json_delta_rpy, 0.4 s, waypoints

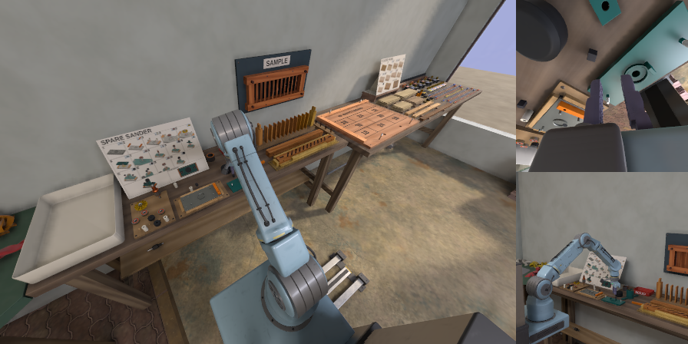R 639 -101 49, 0 0 -100, -58 -81 0, 23. Base. Camera 9 141 688, 61 -38 -70, -53 -85 0

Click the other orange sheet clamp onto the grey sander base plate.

{"arm": {"position": {"x": 21.9, "y": -94.1, "z": -5.3}, "rotation": {"roll": 0.1, "pitch": 0.2, "yaw": -26.4}}, "base": {"forward": 0.0, "left": 0.3, "turn_left": 0.0}}
